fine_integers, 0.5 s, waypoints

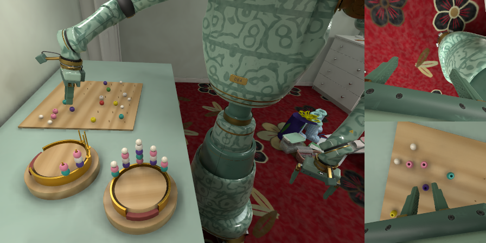R 438 -521 881, 23 -12 -97, -45 -89 1, 28. L 88 354 655, -1 1 -100, 0 -100 -1, 110. Base. Camera 803 160 1282, -72 -39 -57, -53 85 8
43808,-52073,88063,29696,-6996,3872,2762,8820,35393,65519,-31357,14,83,11000,0,0,0

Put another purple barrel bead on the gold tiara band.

43836,-51870,84349,29718,-7004,3825,2762,8822,35391,65517,-31354,14,84,11000,15,-14,3
